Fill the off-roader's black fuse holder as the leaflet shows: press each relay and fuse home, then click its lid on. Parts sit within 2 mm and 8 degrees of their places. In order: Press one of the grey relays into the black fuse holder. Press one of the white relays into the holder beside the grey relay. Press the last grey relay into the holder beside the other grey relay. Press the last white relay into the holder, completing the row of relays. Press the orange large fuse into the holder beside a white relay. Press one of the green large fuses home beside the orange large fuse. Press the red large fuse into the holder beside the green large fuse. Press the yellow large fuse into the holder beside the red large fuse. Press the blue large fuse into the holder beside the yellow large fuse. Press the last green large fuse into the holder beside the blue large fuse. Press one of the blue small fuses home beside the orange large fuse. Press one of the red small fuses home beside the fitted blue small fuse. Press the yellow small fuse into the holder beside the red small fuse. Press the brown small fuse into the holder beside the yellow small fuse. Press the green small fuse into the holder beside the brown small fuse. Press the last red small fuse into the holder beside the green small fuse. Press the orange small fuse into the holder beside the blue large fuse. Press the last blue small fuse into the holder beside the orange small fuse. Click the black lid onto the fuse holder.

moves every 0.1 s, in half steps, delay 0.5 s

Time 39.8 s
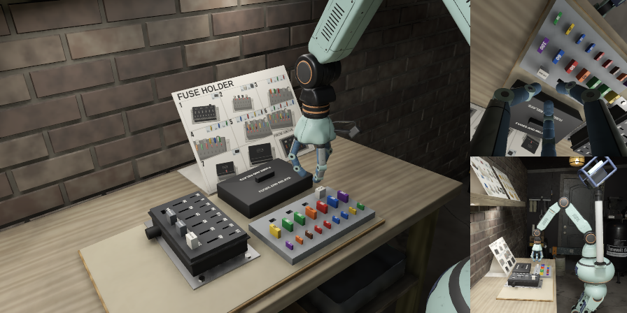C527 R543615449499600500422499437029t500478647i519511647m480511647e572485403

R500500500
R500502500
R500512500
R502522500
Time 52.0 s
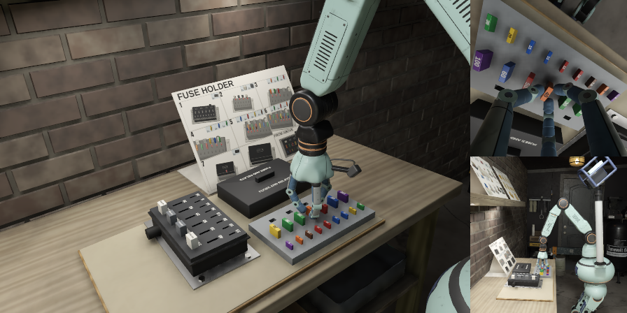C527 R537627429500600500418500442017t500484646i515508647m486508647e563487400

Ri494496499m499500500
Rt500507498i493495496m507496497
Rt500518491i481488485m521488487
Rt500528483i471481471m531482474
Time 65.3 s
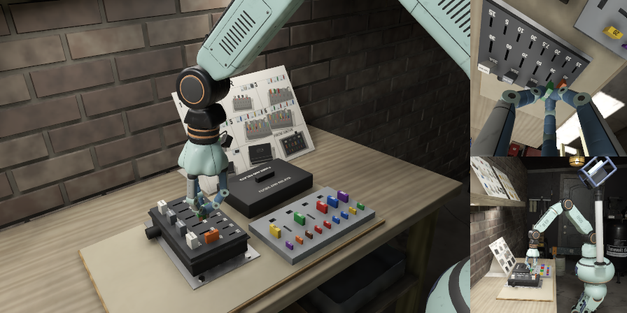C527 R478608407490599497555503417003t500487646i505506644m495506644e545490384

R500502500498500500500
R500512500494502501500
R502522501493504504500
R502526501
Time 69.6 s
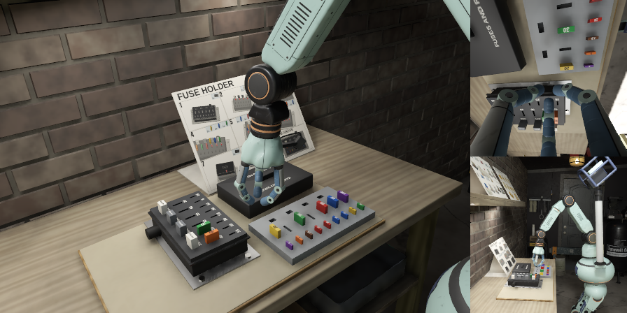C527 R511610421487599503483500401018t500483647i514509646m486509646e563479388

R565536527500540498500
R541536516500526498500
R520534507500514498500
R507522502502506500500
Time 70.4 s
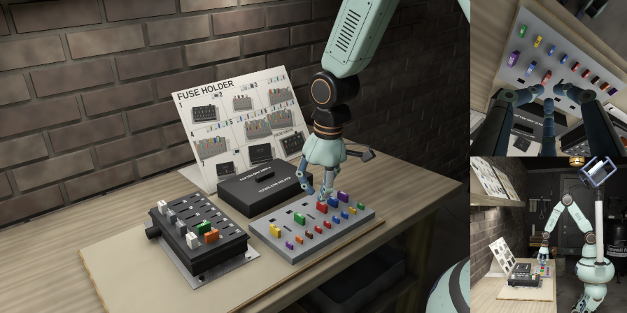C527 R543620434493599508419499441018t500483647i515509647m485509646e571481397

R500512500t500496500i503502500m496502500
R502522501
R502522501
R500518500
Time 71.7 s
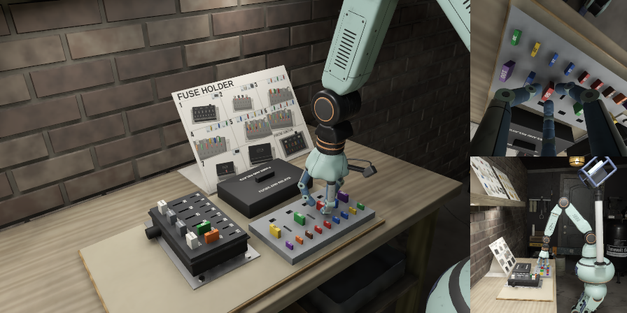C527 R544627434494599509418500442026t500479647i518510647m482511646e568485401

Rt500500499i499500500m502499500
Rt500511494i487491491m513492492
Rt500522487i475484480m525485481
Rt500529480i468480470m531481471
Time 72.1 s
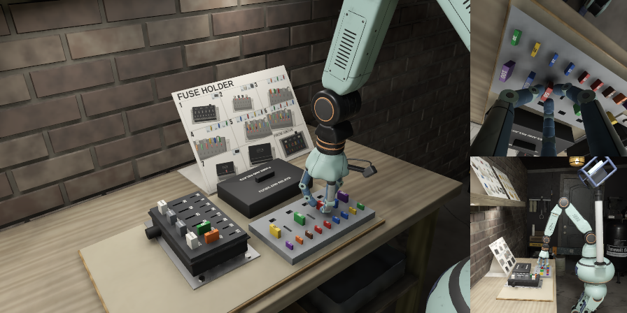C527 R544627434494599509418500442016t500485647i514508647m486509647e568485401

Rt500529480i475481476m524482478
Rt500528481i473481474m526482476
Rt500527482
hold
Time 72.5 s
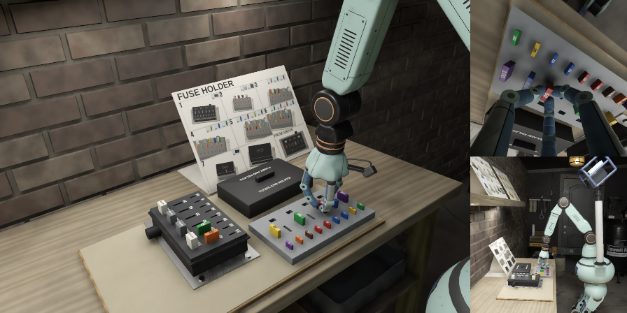C527 R544627434494599509418500442005t500487646i506506644m494506643e568485401

hold
R500496500
R500480500
R496460499500496500500
R478440493500484500500
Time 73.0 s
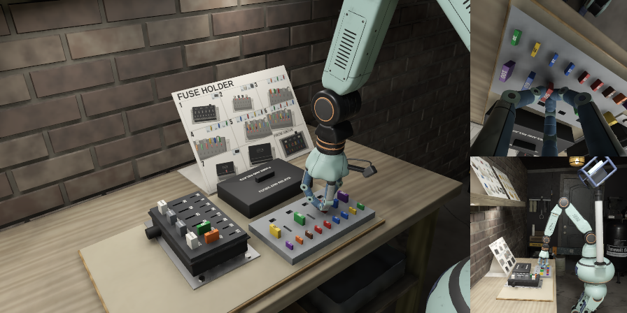C527 R544627434494599509418500442003t500488645i505507643m495507643e568485401

R455430486500468498500
R425436480500450498500
R403450475500438500500
R394464473500434500500
R399478474500432500500
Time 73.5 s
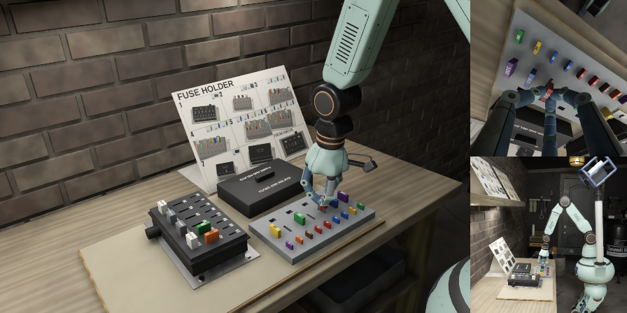C527 R544622434494599509419500441003t500488645i505507643m495507643e570482398

R401490473500430500500
R402496473500432502500
R401500473500432502500
R397500474500432502500
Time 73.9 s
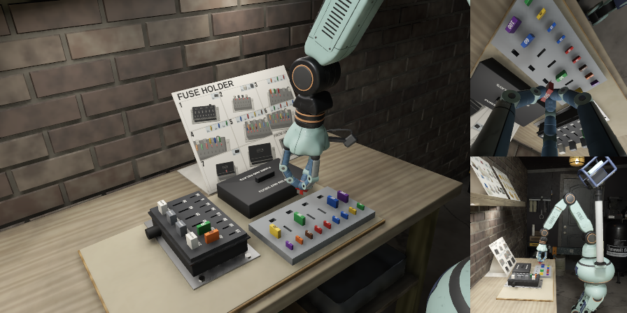C527 R526608429491599507449501414003t500488645i505507643m495507643e568477388

R397502474500436502500
R399502474500442502500
R414506476500458502500
R431510480500470502500
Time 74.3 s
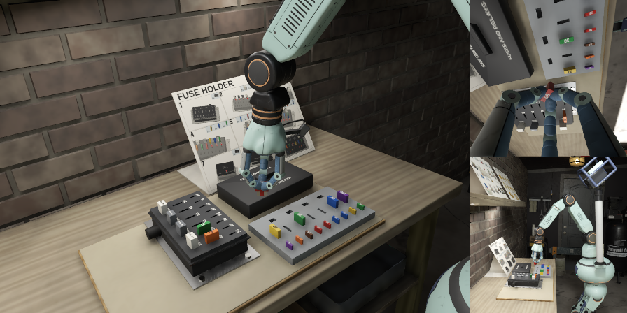C527 R504605423490599502500502400003t500488645i505507643m495507643e558482387

R458514488500482502500
R478516495500490502500
R491510498
hold
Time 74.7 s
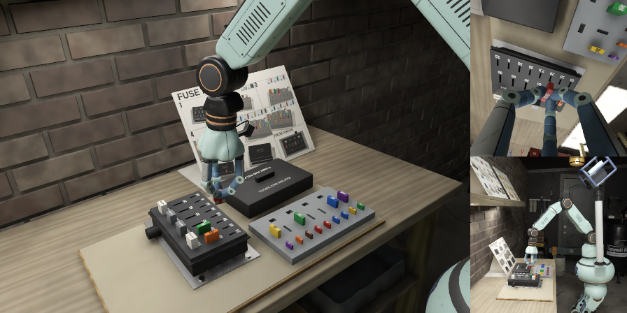C527 R484605417490599498541503409003t500488645i505507643m495507643e549488387

R500500500
hold
R500502500
R502512501498500500500
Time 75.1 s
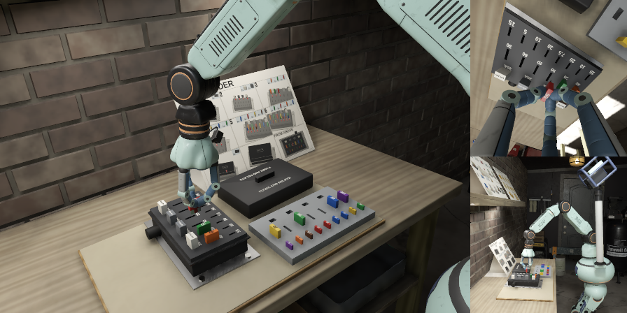C527 R473608414490599497556503417003t500488645i505507643m495507643e542494387

R503524503496500499500
R503528503
R500526502
R500518500
R500512500
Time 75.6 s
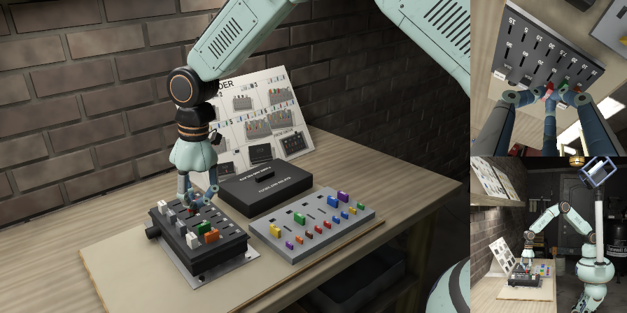C527 R473609414489599497555503417003t500488645i505507643m495507643e542494387

R500514500
R500516500
R500518500
R500520500
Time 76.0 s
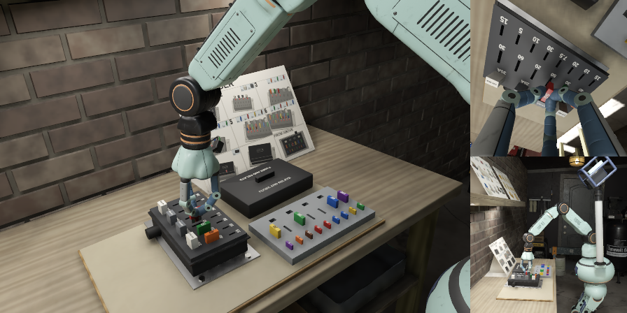C527 R473615415490599495555501417003t500488645i505507643m495507643e540497389

R500522500
R500526500
R500522500m525481476
R500516500
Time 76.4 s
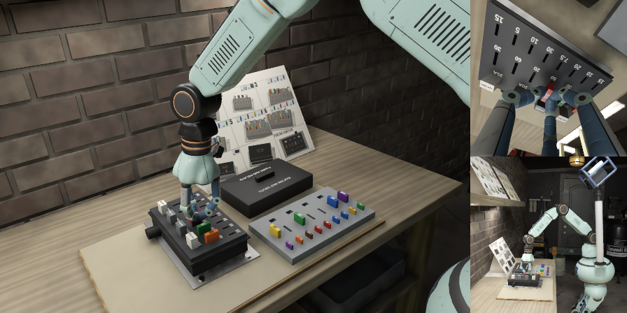C527 R473617415490599495555502417003t500488645i505507643m495507643e539498389

R500506500
R500498500
R500496500
hold
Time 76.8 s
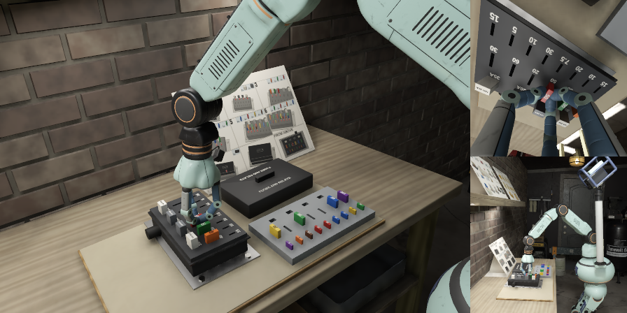C527 R473619415489599495555502417003t500489645i505507643m495507643e538500390

hold
Rt500514493i485489489m514489490
Rt500500499i499500500m501500500
Rt500498500i502501500m498501500
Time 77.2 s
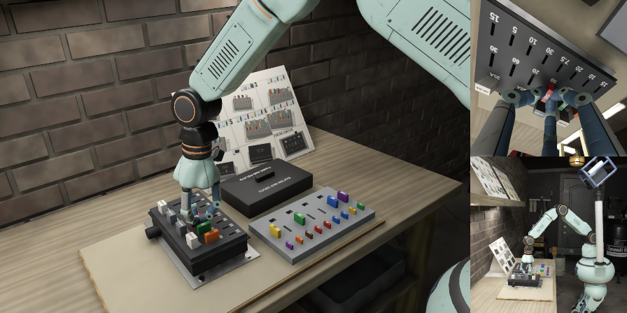C527 R473619415490599495555502417003t500489645i505507643m495507643e538499390

hold
Ri500500499m500500499
hold
R500488500
R500470500t500501499
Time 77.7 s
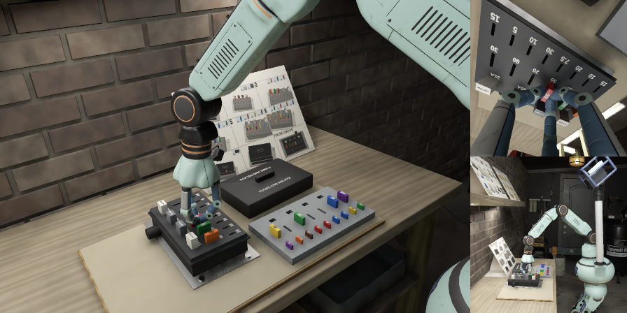C527 R473618415490599495555502417006t500486645i506508644m494508644e538499390

R518462498500514500500
R549470496500538498500t500499500i503500501m498500501
R567482497501556496500t500498501i505500502m495500502
R569492497500564494500t500497502i506500502m494500503
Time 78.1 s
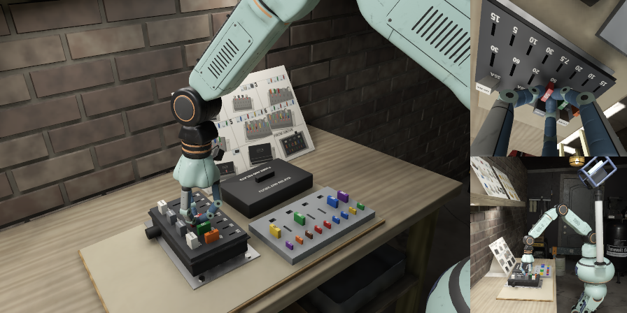C527 R473618415490599495555502417009t500485645i507509644m493509643e539499390

R563498496500568494500i505500502
R559500497500568494500m496500501
R559502497499570494500
R557504496497568495500t500499500
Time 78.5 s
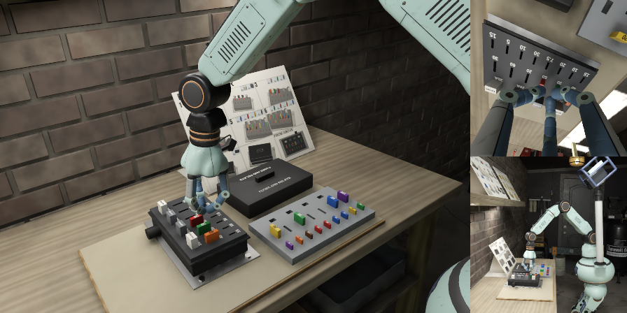C527 R482611414490599498533502406010t500485645i509508645m491509644e546491387

R557510498497568495500i501500500
R557516498496570493500
R557524498497566495500
R553534499497560497500
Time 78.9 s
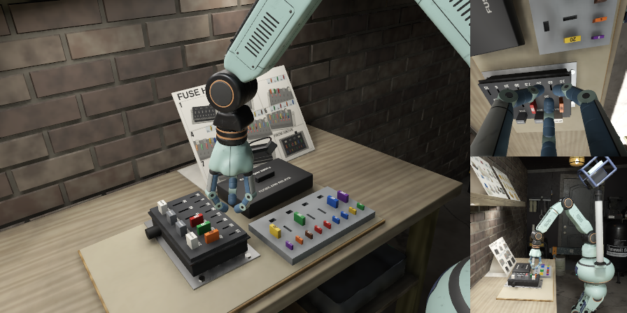C527 R494611414493600502488501401017t500483646i514508646m486508646e551486386

R541538498497546497500
R520534499497526497500
R506522500500512498500
R502510500
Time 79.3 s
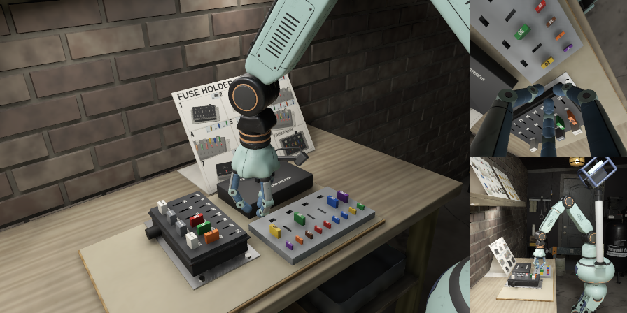C527 R507614413498600502440500420018t500482646i515508646m485509646e555483386

hold
R500500500500500500500
hold
R500506500t500497500i503502500m497502500
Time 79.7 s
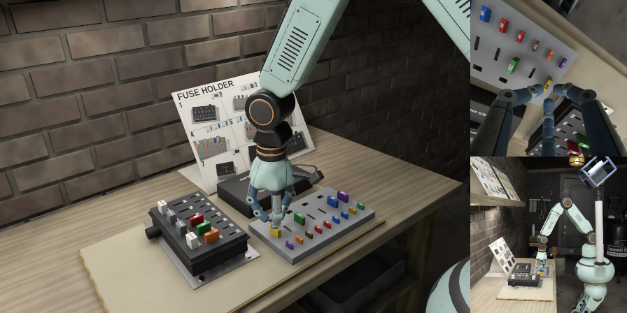C527 R514621413500600500419500442019t500482646i515508646m485509646e554486389

R502518500
R502522501i503502500
R500520502
R500514500
R500506500
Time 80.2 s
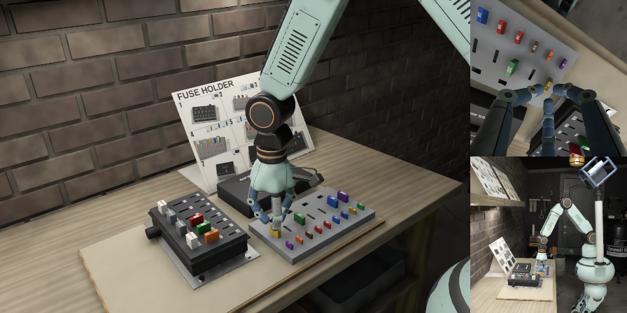C527 R515622413500600500418500442019t500482646i515508646m485509646e553486390

R500502500
hold
hold
Rt500505500i496498500m503498500
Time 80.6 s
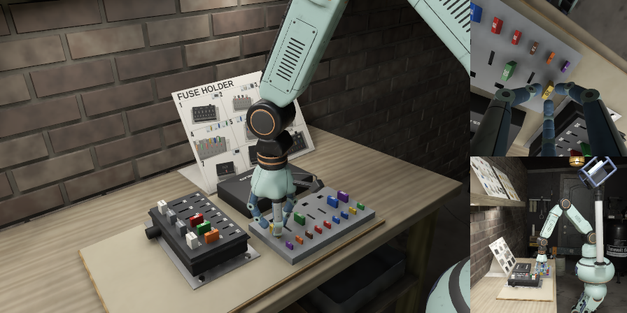C527 R515626413500600500418500442025t500479646i518510646m482510646e552488391

hold
Rt500505500i496498500m503498500
Rt500505500i496498500m504498500
Rt500505500i496498500
Rt500499500i496497500m501499500
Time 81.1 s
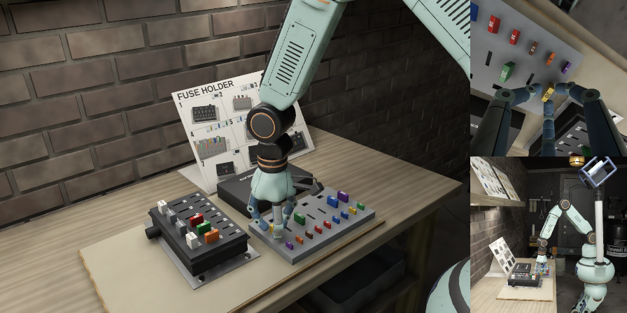C527 R515627413500600500418500442025t500479646i518510646m482510646e551489392

Rt500510494i487492492m512492493
Rt500521487i475485481m525485482
Rt500530479i470481471m532481472
Rt500528481i475482476m525482477
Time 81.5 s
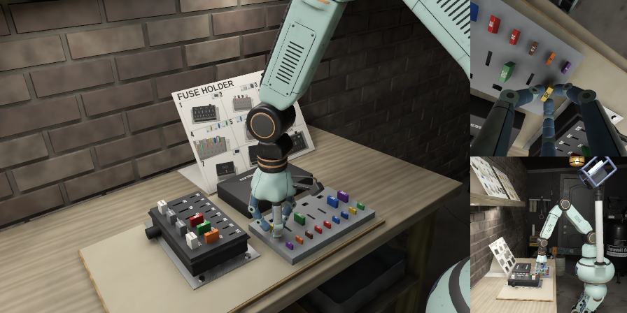C527 R515627413500600500418500442016t500485647i514509647m485509646e551489392

Ri475481476m526482476
Rt500527482
hold
Rm525482476
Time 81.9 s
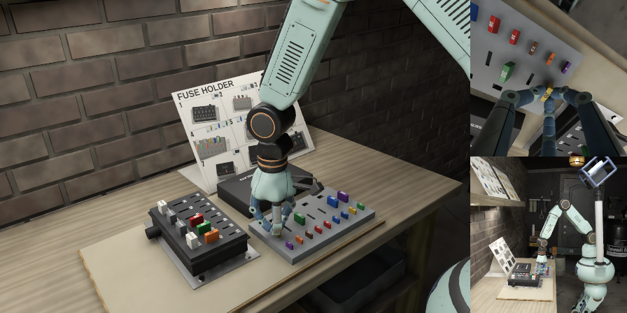C527 R515627413500600500418500442005t500487646i505507643m493506643e551489392

hold
hold
R500490500
R500474500
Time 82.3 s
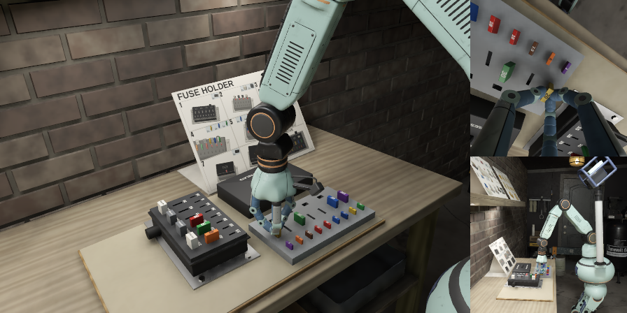C527 R515627413500600500418500442003t500488645i504507643m494507643e551489392

R494454501500490500500
R484436502500472500500
R467434506500456500500
R451444508500444498500
R441456511501438498500
R439470511502438500500
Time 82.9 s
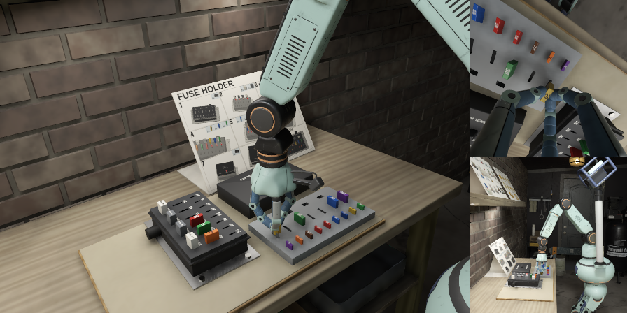C527 R514621414500600500420500440003t500488645i504507643m494507643e554485389

R439480511500438500500
R436488510500436500500
R436496510502436500500
R435500512502436501500
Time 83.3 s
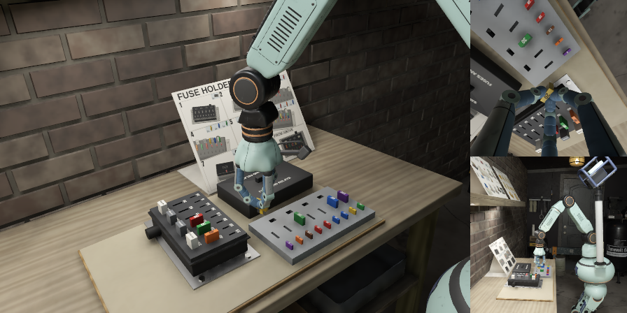C527 R505608415501600501450501413003t500488645i504507643m494507643e556483385

R433500513502438501500
R431500513502438501500
R431504513500444502500
R436508510500456502500
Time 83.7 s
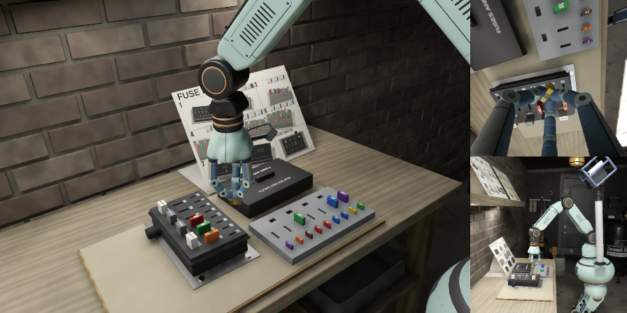C527 R491605417501600502497502400003t500488645i504507643m494507643e549487386

R451512508500468502500
R472516505500482500500
R488514503
R496506501502498501500
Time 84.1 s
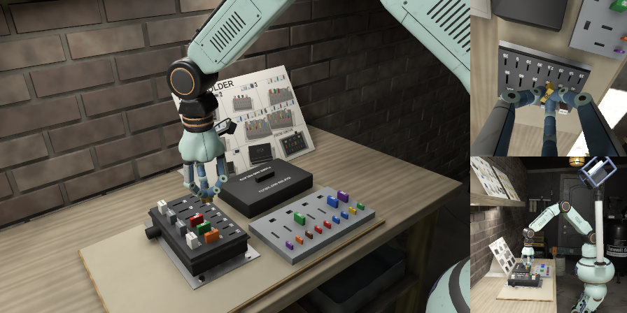C527 R477605420499600503537503407003t500488645i504507643m494507643e543493387

hold
hold
hold
R502512501497500503500
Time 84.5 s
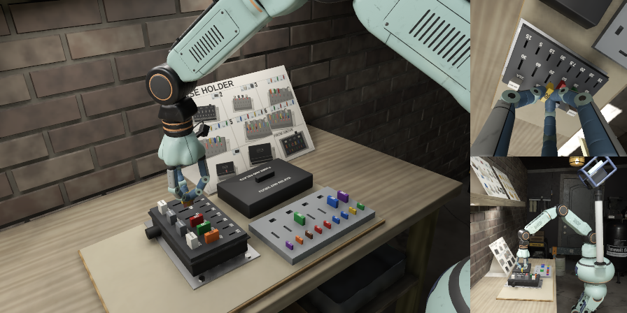C527 R468609421499600502556503417003t500488645i504507643m494507643e536501389

R503524503
R503528503497500503500
R500524502
R502520500
